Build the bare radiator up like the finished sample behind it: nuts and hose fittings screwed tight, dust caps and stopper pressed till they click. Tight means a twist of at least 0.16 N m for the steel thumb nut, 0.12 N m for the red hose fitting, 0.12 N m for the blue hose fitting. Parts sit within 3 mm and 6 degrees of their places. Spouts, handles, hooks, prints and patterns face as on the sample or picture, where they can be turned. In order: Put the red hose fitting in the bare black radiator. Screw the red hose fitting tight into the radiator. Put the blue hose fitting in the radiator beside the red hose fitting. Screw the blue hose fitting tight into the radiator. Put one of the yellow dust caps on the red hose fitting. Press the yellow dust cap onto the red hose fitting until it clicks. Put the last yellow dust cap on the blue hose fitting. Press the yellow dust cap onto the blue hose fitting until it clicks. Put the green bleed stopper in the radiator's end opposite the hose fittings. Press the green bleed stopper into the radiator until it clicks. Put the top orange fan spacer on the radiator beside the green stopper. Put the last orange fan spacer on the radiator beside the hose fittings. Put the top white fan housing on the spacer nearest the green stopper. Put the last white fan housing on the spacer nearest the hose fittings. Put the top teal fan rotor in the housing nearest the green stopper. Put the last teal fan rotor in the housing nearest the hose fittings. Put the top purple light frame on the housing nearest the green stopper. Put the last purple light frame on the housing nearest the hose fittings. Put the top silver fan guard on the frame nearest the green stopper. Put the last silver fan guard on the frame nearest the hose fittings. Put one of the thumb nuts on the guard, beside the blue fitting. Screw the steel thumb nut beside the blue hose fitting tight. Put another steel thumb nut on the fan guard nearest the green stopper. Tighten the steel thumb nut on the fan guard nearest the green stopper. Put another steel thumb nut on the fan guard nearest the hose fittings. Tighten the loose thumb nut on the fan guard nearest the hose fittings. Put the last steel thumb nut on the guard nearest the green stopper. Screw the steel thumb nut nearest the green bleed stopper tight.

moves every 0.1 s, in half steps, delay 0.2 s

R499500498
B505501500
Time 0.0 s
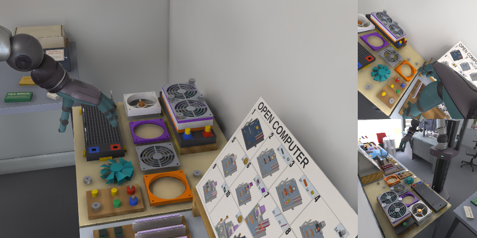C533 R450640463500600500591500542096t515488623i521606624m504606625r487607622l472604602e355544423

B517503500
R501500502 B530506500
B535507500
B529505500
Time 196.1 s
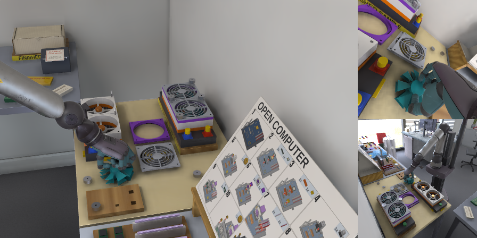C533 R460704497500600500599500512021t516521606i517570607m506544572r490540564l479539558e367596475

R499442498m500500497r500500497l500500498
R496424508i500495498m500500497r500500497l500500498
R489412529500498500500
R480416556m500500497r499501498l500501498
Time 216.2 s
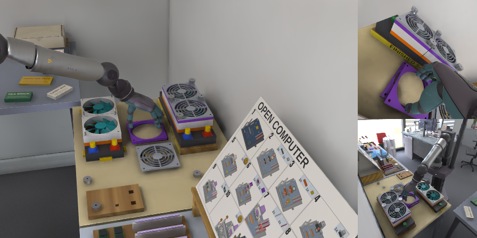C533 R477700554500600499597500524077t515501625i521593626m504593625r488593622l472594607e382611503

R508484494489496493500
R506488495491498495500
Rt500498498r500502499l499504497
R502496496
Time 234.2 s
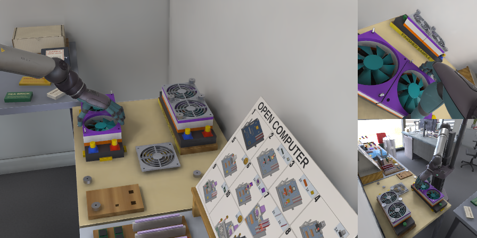C533 R443692542504600496597497525096t516478617i521615619m504615620r487614618l472606601e364596477

Rm500502499r500504497
Ri500501499
R499488496t500499500
R502474496t500499500l500501499
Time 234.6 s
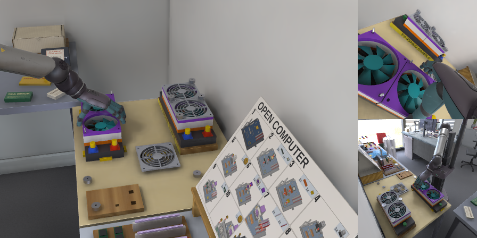C533 R443692542504600496597497525096t515477616i521617617m504618618r487619614l472614595e364596477

R516458488
R536450477503500500500
R565462459
R591482444504500502500
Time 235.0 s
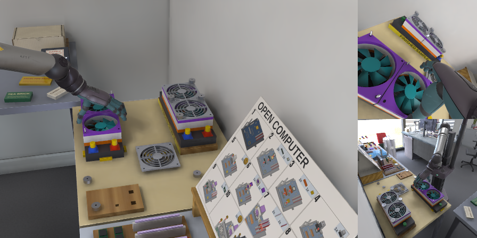C533 R444688541504600496597497524096t515476616i521618617m504618618r487619614l472614595e364596475

R609500435
R615508430
R617510429504502502500
R617512429
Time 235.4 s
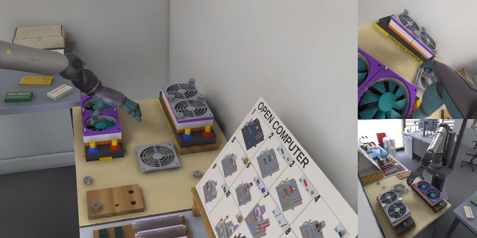C533 R456685535503600497597498525096t515476616i521618617m504618618r487619614l472614595e367596474

R617518429
R612524432503500500500
R597540439504500502500
R577552450
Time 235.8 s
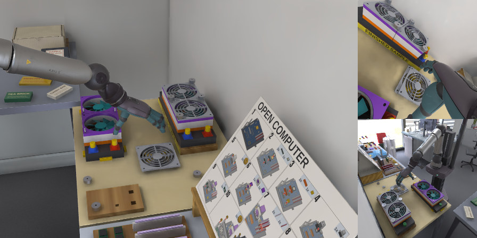C533 R478687522502600499597499524096t515476616i521618617m504618618r487619614l472614595e377599477

R550556466
R526546482
R509530493
hold
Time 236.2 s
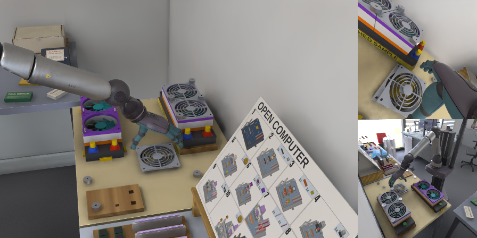C533 R490696515501600500597499524096t515476616i521618617m504618618r487619614l472614595e390603477

hold
hold
hold
R497506500
R497514500
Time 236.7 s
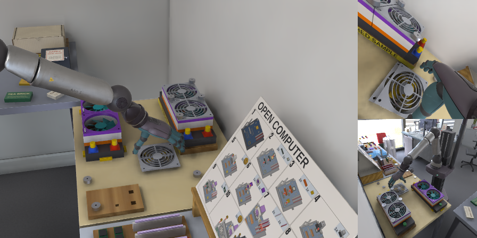C533 R491698515501600500597499524096t515476616i521618617m504618618r487619614l472614595e392604478

R497528500
R499538498
R499538498
R499530498
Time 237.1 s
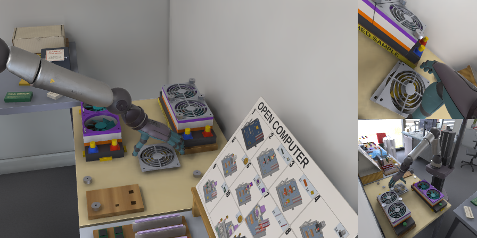C533 R491701515501600500597499524096t515476616i521618617m504618618r487619614l472614595e393604478

R499518498
hold
hold
hold
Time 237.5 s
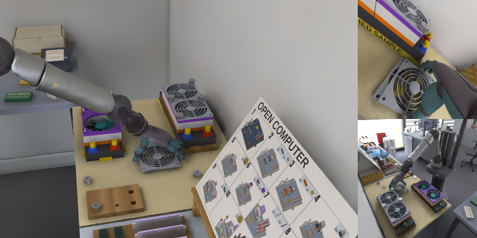C533 R491706515501600500597499524096t515476616i521618617m504618618r487619614l472614595e395606480

hold
Rt500505503i500495503m500494503r500494504l500495504
hold
Ri500496503m500495503r500494504l500495504
Ri500496503m500496503r500495503l500497502
Rt500497498i500496503m500501500
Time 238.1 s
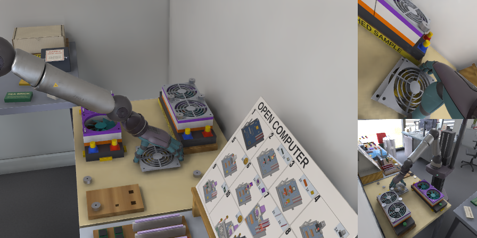C533 R491707515501600500597499524096t515479618i521614619m504614621r487615617l472610598e395606480

Rt500500499i500499500m500500499r500496502l500498501
Rt500503501m500500499r500499500
Rt500506502i500499500m500498501r500499500l500498501
R499492498t500505502
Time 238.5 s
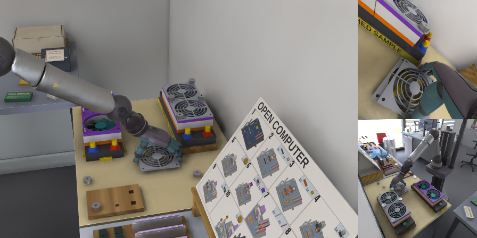C533 R491706515501600500597499524096t515477617i521612621m504613622r487611620l472607601e395606480

R499480498r500499500
R499462498t499503501i500497501
R499442498t498502501
R496420501
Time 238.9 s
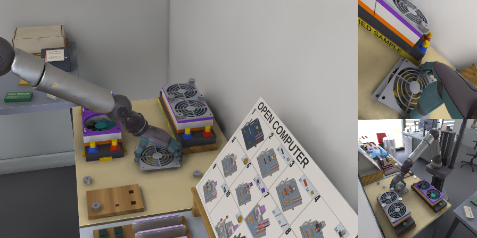C533 R491706515501600500597499524096t516481619i521613620m504613622r487612619l472605602e395606480

R491398507
R471396525
R449410548
R427436572
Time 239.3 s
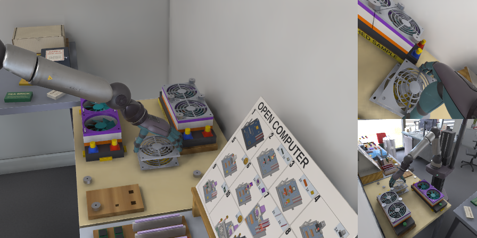C533 R490694515501600500597499524096t515480619i521613620m504613622r487612619l472605602e390603477

R414460585
R406478591
R405486592500502500500
R405490592
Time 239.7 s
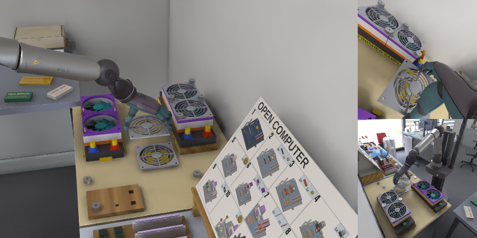C533 R480682525501600500597499524096t515480619i521613620m504613622r487612619l472605602e380599477

R404490595
R406490594501500502500
R404490595
R405490592
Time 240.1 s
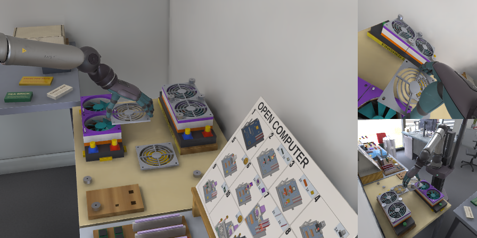C533 R465681541501600500597499523096t515480619i521613620m504613622r487612619l472605602e373598480

R403492594
R408496590
R414504582
R432514566
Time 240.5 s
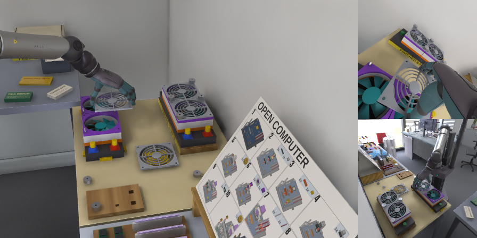C533 R449679557501600501597499523096t515480619i521613620m504613622r487612619l472605602e369598483

R452522543
R473522524
hold
hold
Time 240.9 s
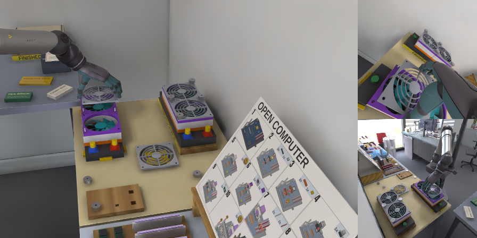C533 R437681569501600501597499523096t515480619i521613620m504613622r487612619l472605602e366600488

hold
hold
R499508496502500499500
R499518496503498498500
R499524496
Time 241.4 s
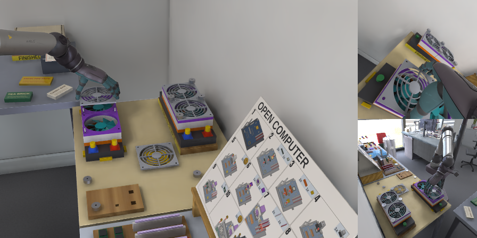C533 R436683570500600501597499523096t515480619i521613620m504613622r487612619l472605602e366600489

R500524497
R500522497
R500520497
R499518496t499503501i500498501r501499500
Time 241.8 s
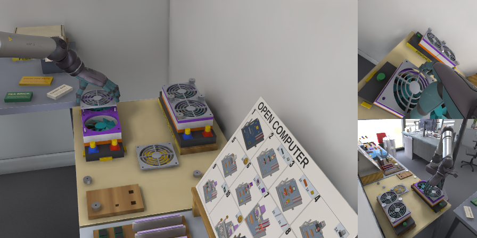C533 R436686570501600502597498524096t515480619i521613620m504613622r487612619l472605602e366601490

R500516497
R499510498
hold
hold
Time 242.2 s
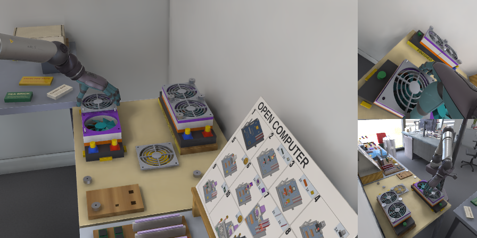C533 R436690570501600502597498524096t515481619i521613620m504613622r488612619l472605602e366601491

hold
Rt500501500i500499500m500499500r500499500
Rt500499500i500499500m500499500r500499500
Rt500498499i500502499m500502499r500502499l500502499
Rt500496498i500505497m500505497r500505497l500505497
Rt500496498i500505497m500505497r500505497l500505497
Rt498497498m500504497r500504497l500507495
Rt498499499i500501499l500505496
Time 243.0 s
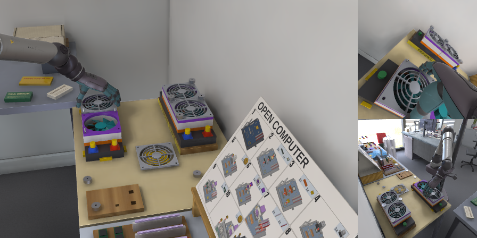C533 R436691570501600502597498524096t515478618i521615619m504615621r488614617l472607600e366601491

Rt500500499l500504496
R500490497
R500478497t502500500
R500456497500494500500t501500500
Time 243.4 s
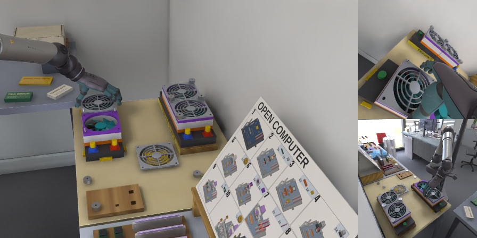C533 R436691570501600502597498524096t513476616i521618617m504619618r488618614l472613596e366601491

R499436498500482500500l499503497
R502426493499468498500
R509426485499458498500
R521442476499454498500
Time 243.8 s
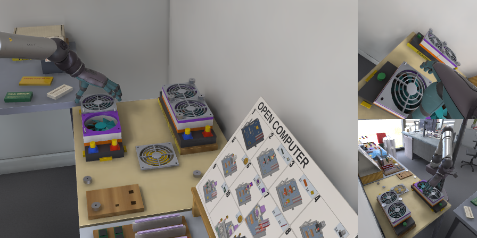C533 R436685570501600502596498527096t515476616i521618617m504619618r488618614l473612597e366600489

R534464466500452500500
R547492453500450500500
R557512440500450500500
R564524432500450500500
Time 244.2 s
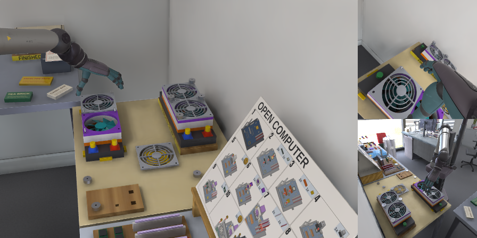C533 R439675567501600501587498550096t515476616i521618616m504619618r488618614l472612596e368598480

R567532430499450498500
R570534430499450498500
R570536430499450498500
R571534429502450499500
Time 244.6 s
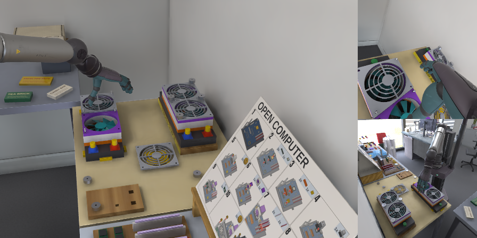C533 R449678557500600501569499572096t515476616i521618616m504619618r488618614l472612596e374597474

R570534427502450499500
R570534427502450499500
R569534429502450499500e585534472
R570536430500448500500
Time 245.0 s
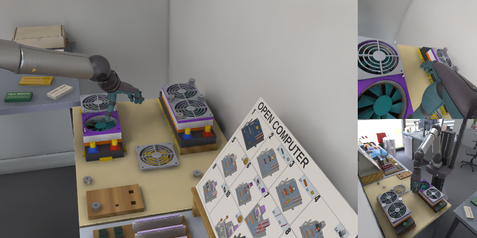C533 R459684548501600501550499587096t515476616i521618616m504619618r488618614l472612596e386600469

R570536430500448500500
R570536430500450500500
R569536429500450500500
R565534431500452500500
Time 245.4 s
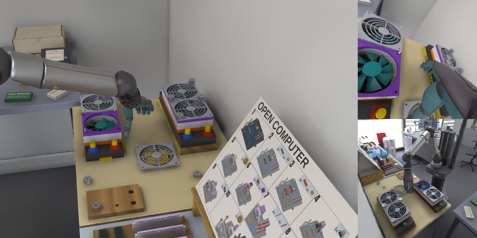C533 R472691535500600501520499598096t515476616i521618616m504619618r488618614l472613596e400606465

R562534433500454500500
R552528444500462500500
R541522458500470500500
R525514473500482500500
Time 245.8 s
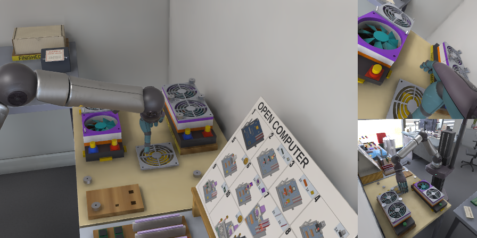C533 R483696524500600501492499600096t515476616i521618616m504619618r488618614l472613596e414615460

R512506486500490500500
hold
hold
hold
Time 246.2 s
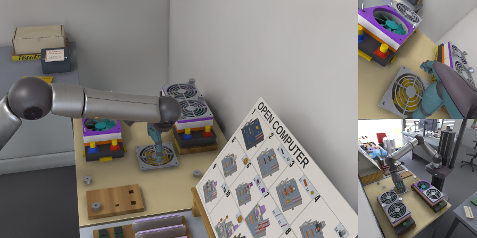C533 R488699519500600501479499598096t515476616i521618616m504619618r488618614l472613596e421622459

hold
hold
R498498501
hold
R498498501
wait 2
